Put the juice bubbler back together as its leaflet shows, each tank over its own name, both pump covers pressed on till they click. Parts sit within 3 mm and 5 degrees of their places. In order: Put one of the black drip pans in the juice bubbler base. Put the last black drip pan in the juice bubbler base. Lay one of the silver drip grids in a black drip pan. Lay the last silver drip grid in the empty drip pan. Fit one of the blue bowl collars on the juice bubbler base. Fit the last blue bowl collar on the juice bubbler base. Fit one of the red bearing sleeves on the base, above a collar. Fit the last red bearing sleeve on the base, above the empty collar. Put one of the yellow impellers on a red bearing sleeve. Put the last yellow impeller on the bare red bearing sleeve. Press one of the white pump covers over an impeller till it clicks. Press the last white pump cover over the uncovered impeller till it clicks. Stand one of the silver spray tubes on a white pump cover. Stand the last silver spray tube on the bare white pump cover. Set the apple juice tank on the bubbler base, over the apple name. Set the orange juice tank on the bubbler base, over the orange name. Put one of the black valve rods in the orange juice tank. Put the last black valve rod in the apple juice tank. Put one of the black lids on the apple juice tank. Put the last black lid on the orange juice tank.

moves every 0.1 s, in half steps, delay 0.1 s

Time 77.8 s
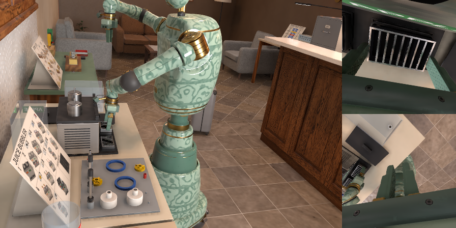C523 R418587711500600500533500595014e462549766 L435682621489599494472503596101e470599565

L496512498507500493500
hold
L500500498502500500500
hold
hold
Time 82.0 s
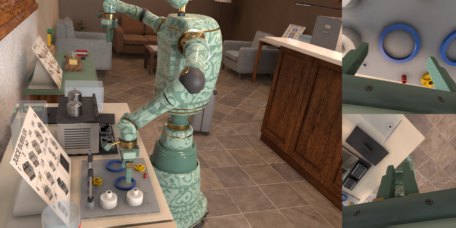C523 R419587711500600500533500595014e462549766 L477678509501600500473500596102e529573505

L500550502
L500540500
L500522500
hold
hold
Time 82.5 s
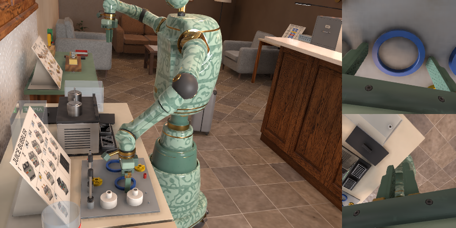C523 R418587711500600500533500595014e462549766 L477689509502600500474500596102e523580507

hold
hold
L500500500500500500460
L500500500500500500460
L502498500500500500460
L502498500500500500490
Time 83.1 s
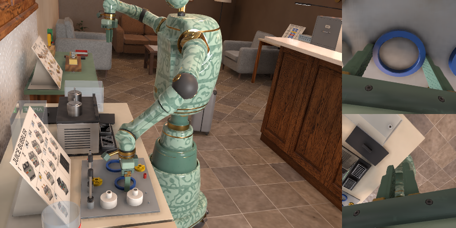C523 R418587711500600500533500595014e462549766 L477689509502600500474500596085e523580507

L498486502500500500490
L491464507500500500490
L478442517
L460432531
L446428542
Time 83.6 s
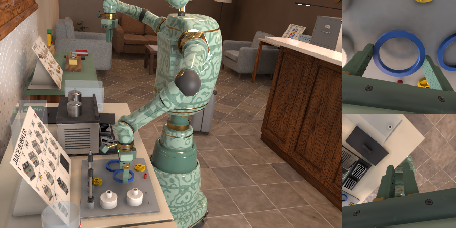C523 R419587711500600500533500595014e462549766 L473680512501600500474501596085e525576506

L440428547
L440430549502500500500e464480502
L442432549
L440432549
L440434547
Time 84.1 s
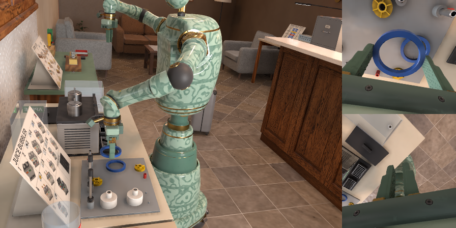C523 R418587711500600500533500595014e462549766 L457660524501600500473500596085e518571506

L440432549
L442432549
L443432551
L445432552
L445434556500498500500
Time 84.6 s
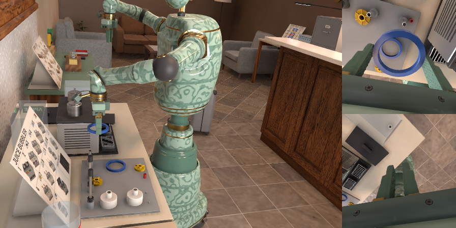C523 R418587711500600500533500595014e462549765 L441642538501600500473500596085e505566510

L442442559
L438448563
L437454567
L439458571
L439462571
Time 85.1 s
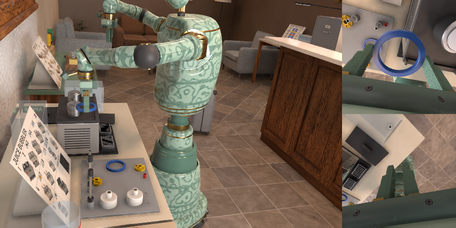C523 R418587711500600500533500595014e462549765 L424628554501600500472501596085e487559519

L439464573e436476563
L439470571
L448486560
L469514539
L486524516
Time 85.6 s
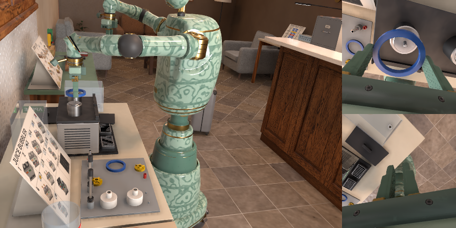C523 R418587711500600500533500595014e462549765 L408621572502600500472501596085e470555536

L496514503
L500502500
hold
hold
L500514500
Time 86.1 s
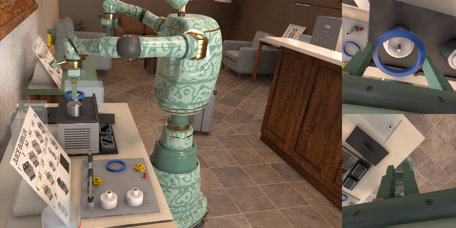C523 R418587711500600500533500595014e462549765 L407624574501600500473500596085e469557539

L500528500500500498500
L502528500
L500520500
L502516500
L502516500
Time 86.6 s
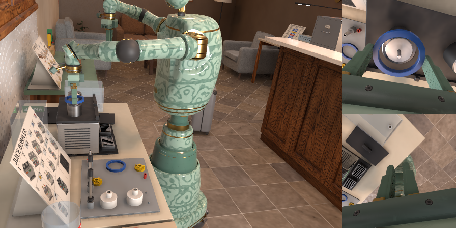C523 R418587711500600500533500595014e462549766 L407630574502600500472500596085e468560540

L500516500
L500518502
L500524500
L502532500
L502536500
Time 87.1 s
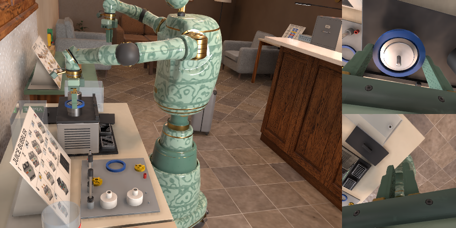C523 R418587711500600500533500595014e462549766 L407636574502600500472500596085e468564540

L500536500
L500536500
L502532500
L502520500
hold
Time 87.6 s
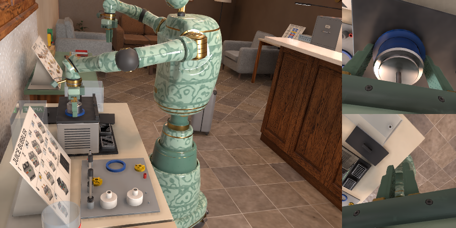C523 R418587711500600500533500595014e462549766 L407646574502600500473500596085e468570542

hold
L500500500500500500511
hold
hold
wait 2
L502476500
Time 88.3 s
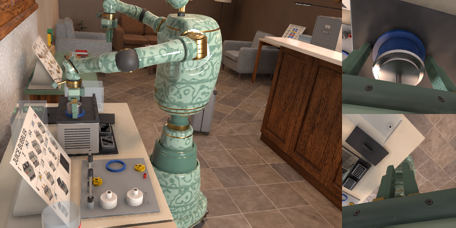C523 R418587711500600500533500595014e462549766 L407646574502600500473501596096e468570542

L502454500
L500444500
L504444499500498500506
L523446493
L546450486
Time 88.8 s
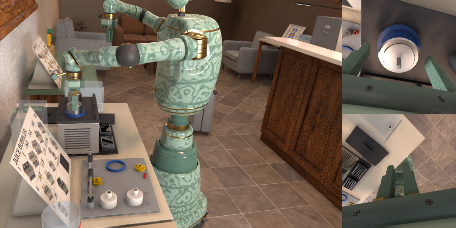C523 R418587711500600500533500595014e462549766 L408634574501600500472501596102e469562538

L573466477
L592488469
L597510462500502498500
L596524457
L594532455
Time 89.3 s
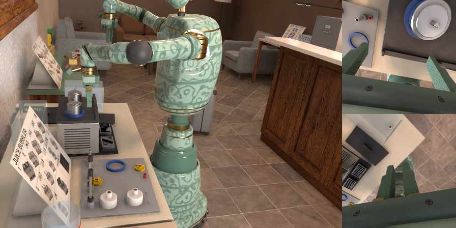C523 R419587711500600500533500595014e462549766 L427629567501600500472501596102e482558524

L588538452
L581550450
L569562448500500500500
L559572449e557526477
L548580452
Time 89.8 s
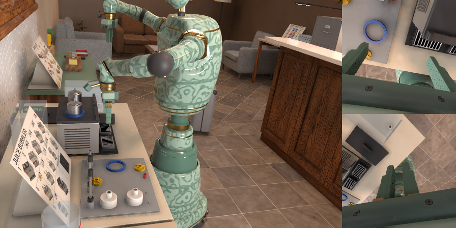C523 R419587711500600500533500595014e462549766 L451643553501600500473500596102e505565509

L540586455
L534588456
L529590457
L525588465
L515576478
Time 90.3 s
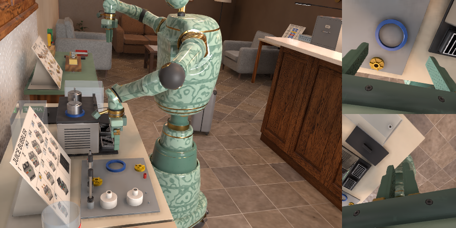C523 R418587711500600500533500595014e462549766 L460665542501600500473500596102e512573508

L505562489
L500532496
L502510500498500502500
hold
L500498500
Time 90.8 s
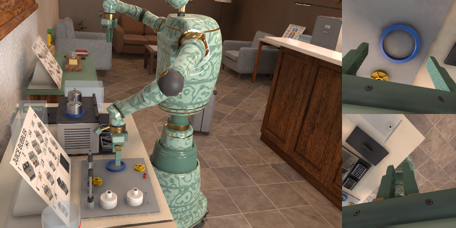C523 R418587711500600500533500595014e462549766 L462678538501600500473501596102e511579510

hold
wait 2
L500498500
hold
hold
L500524500502502500500
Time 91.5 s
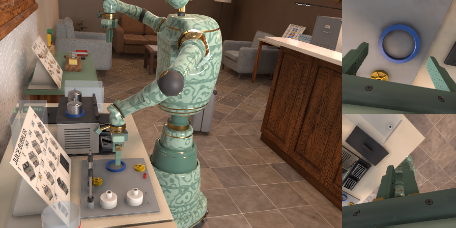C523 R418587711500600500533500595014e462549766 L462678538501600499473501596102e511579510

L500548500
L500552500
L500540500e484518514
L500522500
hold
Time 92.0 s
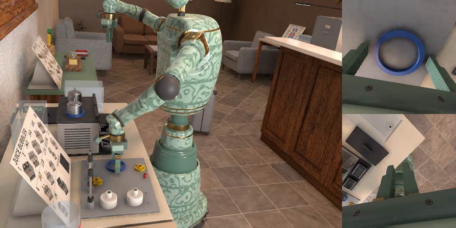C523 R418586711500600500533500595014e462549766 L462688538501600500474500596102e508584513

hold
hold
L502498500500500500460
L502498500500500500460
L500500500500500500460
L500500500500500500490
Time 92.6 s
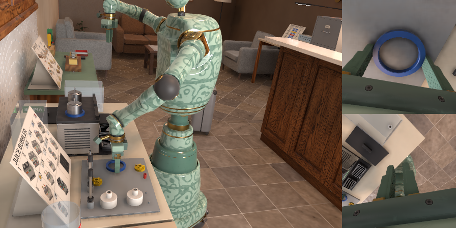C523 R419587711500600500533500595014e463549766 L462689538501600500474500596084e508584513

L500494502500500500490
L498472504500500500490
L495444505
L491422511
L484406518
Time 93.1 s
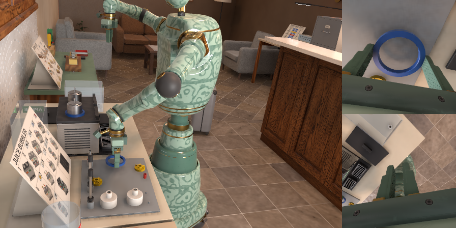C523 R418587711500600500533500595014e463549766 L461680539500600500474500596084e509581512

L479400526
L476400529
L474402531
L472404533e476456501
L469406537
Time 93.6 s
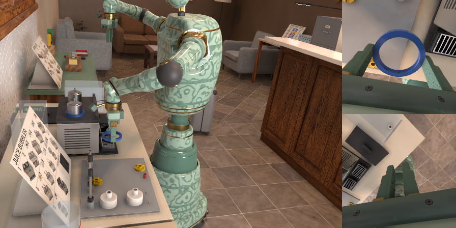C523 R418587711500600500533500595014e463549766 L454654546500600500474500596084e509570509

L465410542
L460416549
L455422557
L448436566
L441450571
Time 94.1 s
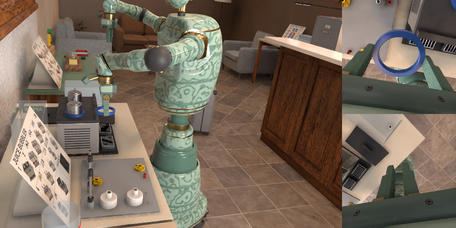C523 R419587711500600500533500595014e462549765 L442630561501600500473500596084e493558515

L436466575
L432474574
L428478574
L426480574500498502500
L426484574
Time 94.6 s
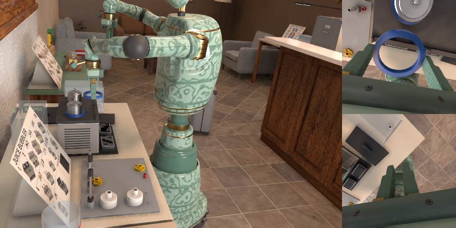C523 R418587711500600500533500595014e462549765 L425623579502600500473501596084e477554528

L426486576
L428488576
L430490576502500502500
L430496574
L435502571
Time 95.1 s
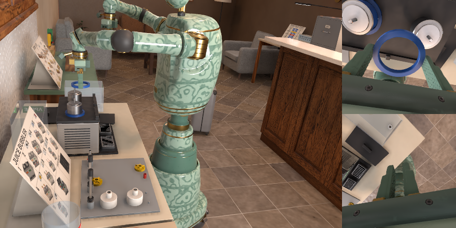C523 R418587711500600500533500595014e462549765 L405620600502600500472501596084e461554553

L453520551
L474532527
L489524509
hold
L500502498
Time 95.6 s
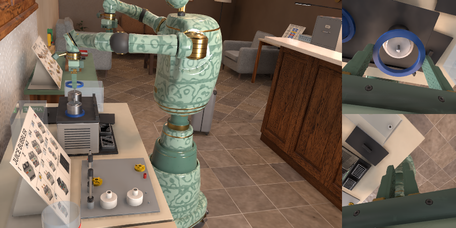C523 R418587711500600500533500595014e462549766 L396624610501600500473500596084e457560572

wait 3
L502500500
L502500500
hold
hold
L502512498
L502526498498500500500
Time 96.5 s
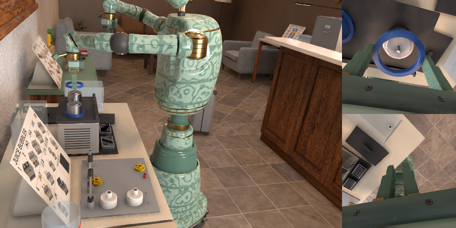C523 R418587711500600500533500595014e463549766 L396625610501600500473500596084e457560572

L502526498
L500520500
L500516500
L502514500
L502514500
